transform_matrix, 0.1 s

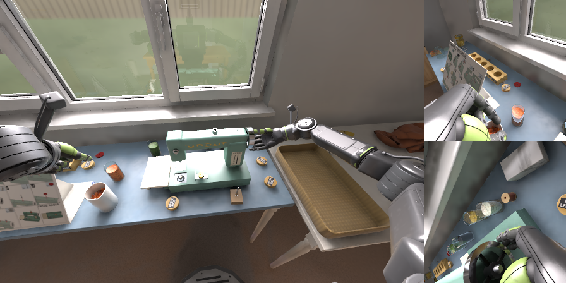R 576 -225 211, 0 100 2, 50 1 -87, 96, tips 15 -14 122, 21 108 123, 4 108 124, -12 109 121, -28 106 101. L 420 322 322, 48 -17 -86, -34 -94 0, 2, tips 15 -34 124, 16 -60 125, 7 -43 74, -10 -40 66, -21 -39 59. Base. Camera 105 -9 635, 73 -8 -68, -11 -99 0
right matrix: 0.866 0.499 0.002 0.576 -0.011 0.014 1.000 -0.225 0.499 -0.866 0.018 0.211; gripper: 0.096; thumb: 0.015 -0.014 0.122; index: 0.021 0.108 0.123; middle: 0.004 0.108 0.124; ring: -0.012 0.109 0.121; little: -0.028 0.106 0.101
left matrix: 0.810 -0.341 0.477 0.420 -0.294 -0.940 -0.173 0.322 0.507 0.000 -0.862 0.322; gripper: 0.002; thumb: 0.015 -0.034 0.124; index: 0.016 -0.060 0.125; middle: 0.007 -0.043 0.074; ring: -0.010 -0.040 0.066; little: -0.021 -0.039 0.059
base: 0.000 0.000 0.000

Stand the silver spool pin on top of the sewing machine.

right matrix: 0.866 0.499 0.002 0.577 -0.011 0.015 1.000 -0.232 0.499 -0.866 0.018 0.211; middle: 0.004 0.109 0.124; ring: -0.013 0.109 0.120; little: -0.027 0.105 0.101
left matrix: 0.809 -0.341 0.478 0.420 -0.294 -0.940 -0.174 0.322 0.509 0.000 -0.861 0.322; thumb: 0.016 -0.034 0.124; index: 0.016 -0.061 0.125; middle: 0.007 -0.043 0.073
